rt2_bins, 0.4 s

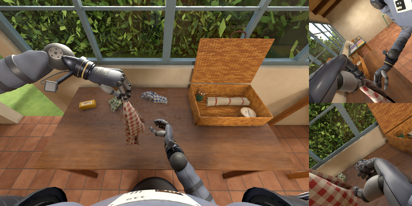R 419 5 231, 51 79 -34, 84 -54 0, 29, tips 15 26 124, 21 70 125, 4 71 125, -12 69 121, -28 72 109. L 406 110 469, -3 -34 -94, 9 93 -35, 0, tips 13 -40 125, 20 -50 125, 4 -49 126, -13 -47 122, -28 -49 109. Base. Head 0 52. Camera 125 1 802, 62 0 -79, 0 -100 0

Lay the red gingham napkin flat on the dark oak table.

0 142 138 127 128 128 152 190 128 129 128 128 126 128 128 126 128 128 128 128 128 128 128 128 128 128 128 128 128 255 128 128 128 128 128 128 128 128 128 128 128 128 128 128 128 128 128 128 128 128
